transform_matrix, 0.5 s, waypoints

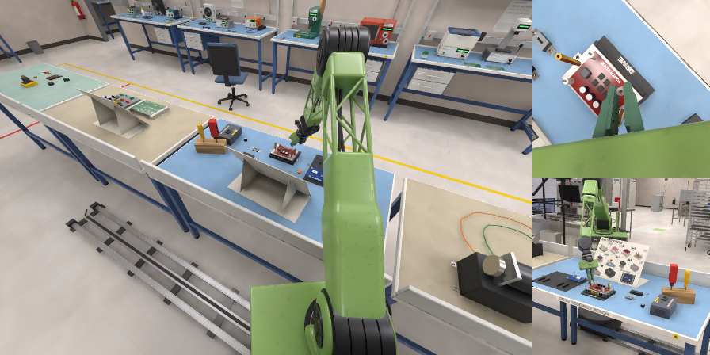R 997 -50 70, 42 22 -88, 46 -89 0, 10. Base. Camera 19 189 852, 67 -5 -74, -8 -100 0
matrix: 0.784 0.461 0.416 0.997 0.406 -0.888 0.218 -0.050 0.470 -0.002 -0.883 0.070; gripper: 0.010
base: 0.000 0.000 0.000

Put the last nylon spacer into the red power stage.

matrix: 0.784 0.461 0.415 0.997 0.411 -0.887 0.210 -0.050 0.465 0.006 -0.885 0.067; gripper: 0.000
